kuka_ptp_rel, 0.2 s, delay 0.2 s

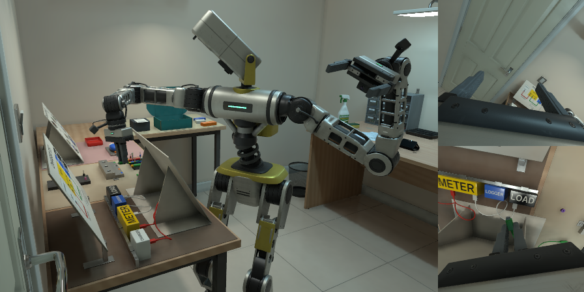R joints 102 85 -101 118 -82 86 41, 346 -349 178, 0 15 -99, -15 -98 -15, 12. L joints 11 62 63 120 -79 83 22, 339 405 514, 91 -41 -11, -34 -85 40, 110. Torso joints 426. Base. Camera 1191 522 581, -84 -46 -28, -49 87 2

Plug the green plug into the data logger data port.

R: PTP_REL {A1 -0.81, A2 -7.25, A3 -4.50, A4 -2.65, A5 -0.05, A6 -2.83, A7 10.81}
R: GRIP(0.0)
L: PTP_REL {A1 0.08, A2 0.29, A3 -0.08, A4 -0.19, A5 0.07, A6 -0.07, A7 0.09}
SET_torso({t1 -1.4})
